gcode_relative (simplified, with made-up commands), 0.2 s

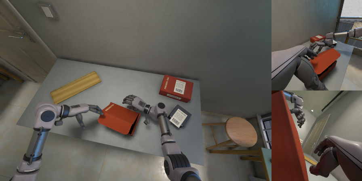R 513 65 117, 26 76 -59, 37 49 79, 40, tips 15 19 124, 23 74 125, 5 74 125, -13 75 122, -34 75 110. L 374 239 244, -38 -39 -84, -73 69 1, 96, tips 15 12 123, 26 -106 124, 5 -107 125, -16 -106 122, -40 -101 104. Base. Head 0 63. Camera 223 0 905, 45 0 -89, 0 -100 0

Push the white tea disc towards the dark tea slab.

T1 G91 G1 X0.0 Y0.0 Z0.0 A0.0 B0.0 C0.0 S40.4
T2 G91 G1 X-24.1 Y16.8 Z-10.3 A2.0 B-7.8 C2.8 S96.0
